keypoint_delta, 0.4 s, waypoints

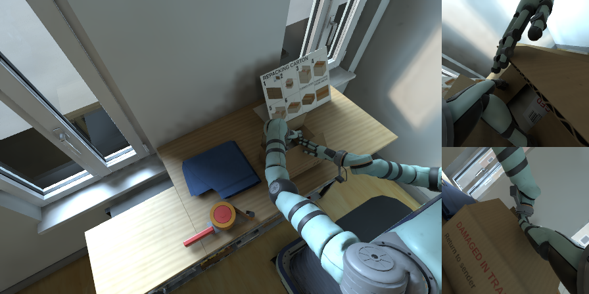R 329 862 512, -37 87 33, -63 -50 59, 23, tips 47 87 62, 22 120 82, 3 126 89. L 257 889 591, 0 100 0, -87 0 -49, 81, tips 17 32 88, 18 -110 90, 4 -110 91. Base. Camera 983, -6 83 55, 100 7 0

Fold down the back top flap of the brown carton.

R499504500494494508512509491t501500500i501492508m501498502 L499495499504500503497500498t500503496i500500499m500501501 B500500500
